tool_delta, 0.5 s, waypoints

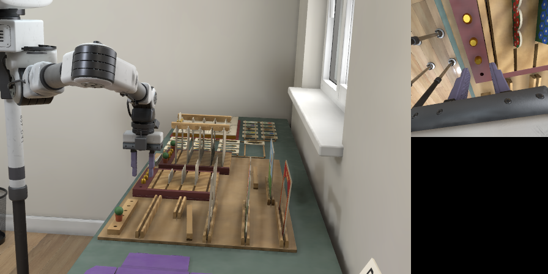R -170 456 1549, 0 100 -1, 100 0 -8, 38. Base. Camera 526, 1 22 98, 100 -3 0

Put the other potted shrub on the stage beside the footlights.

R310497485500500500500 B500500500
